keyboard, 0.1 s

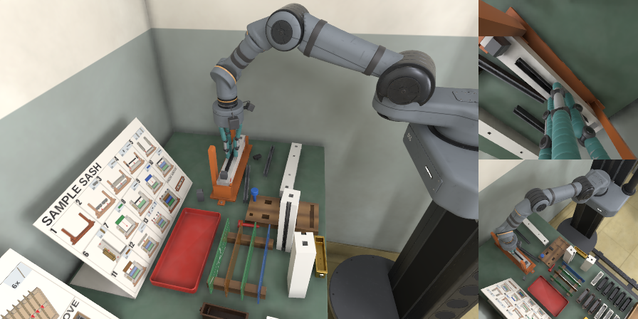R -50 626 798, 0 100 0, -97 0 22, 18. Base. Camera 1468, -2 64 77, 100 3 0

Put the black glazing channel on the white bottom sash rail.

> z12
